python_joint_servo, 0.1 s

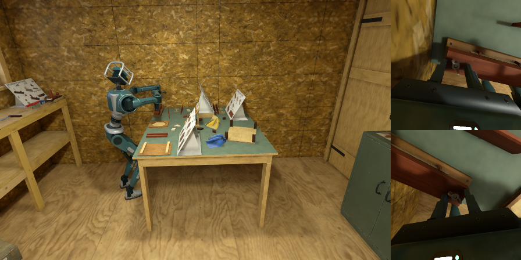R joints 88 -7 -86 71 -94 93 66, 440 115 93, 0 0 -100, 20 -98 0, 40. L joints 85 46 -80 70 84 -95 -3, 561 334 95, 0 0 -100, -45 -89 0, 44. Torso joints 342. Base. Camera -397 -2262 839, 46 80 -38, 86 -50 -2
right.servo_j([1.532, -0.117, -1.506, 1.240, -1.634, 1.627, 1.155])
right.gripper.move(0.040)
left.servo_j([1.480, 0.798, -1.391, 1.225, 1.473, -1.658, -0.055])
left.gripper.move(0.044)
torso.move(0.342)
base.move(0.000, 0.000, 0.000)

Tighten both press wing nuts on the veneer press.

right.servo_j([1.533, -0.119, -1.506, 1.239, -1.634, 1.627, 1.158])
right.gripper.move(0.045)
left.servo_j([1.479, 0.799, -1.391, 1.225, 1.473, -1.658, -0.058])
left.gripper.move(0.047)
base.move(0.000, 0.000, 0.001)
